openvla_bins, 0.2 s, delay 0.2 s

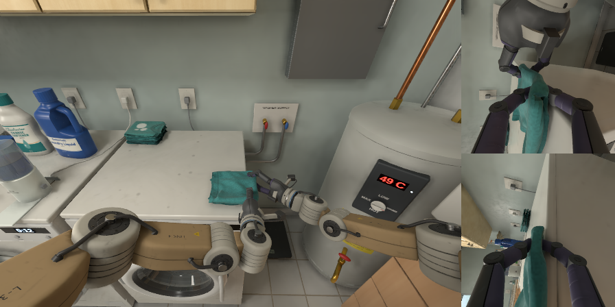R 76 89 690, -70 -32 64, 20 77 61, 3, tips 0 -12 145, 0 8 144. L 70 143 615, 10 -25 96, 20 95 23, 3, tips 0 12 144, 0 -8 144. Base. Head -3 36. Camera 492, 0 -81 -58

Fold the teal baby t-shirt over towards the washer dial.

128 124 125 128 131 124 0 128 128 128 128 128 128 128 124 125 126 130 123 0 128 128 128 128 128 128 128 128 128 128 128
